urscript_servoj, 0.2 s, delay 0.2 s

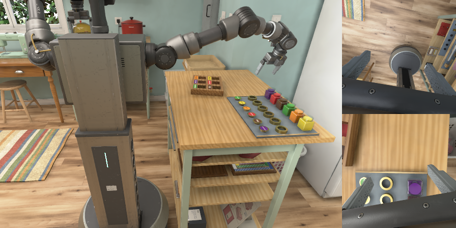R joints -3 115 -54 53 -18 69 -103, 275 -853 998, 35 17 -92, 24 -97 -8, 110. L joints 145 15 -133 82 -77 55 142, 535 236 1181, 0 0 -100, 0 -100 0, 110. Torso joints 662. Base. Camera -893 -234 1390, 87 -5 -49, -6 -100 1
servoj([-0.0444, 2.0088, -0.9495, 0.9207, -0.3200, 1.1988, -1.7953]) # right
rq_move(0) # right
servoj([2.5328, 0.2695, -2.3277, 1.4393, -1.3482, 0.9521, 2.4808]) # left
rq_move(0) # left
set_torso([0.662])
set_base([0.000, 0.000, 0.0000])

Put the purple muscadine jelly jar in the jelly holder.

servoj([-0.2565, 2.0941, -1.0602, 0.8818, -0.0697, 1.2312, -1.4897]) # right
servoj([2.5313, 0.2695, -2.3271, 1.4394, -1.3475, 0.9513, 2.4819]) # left
set_base([0.000, 0.000, -0.0005])
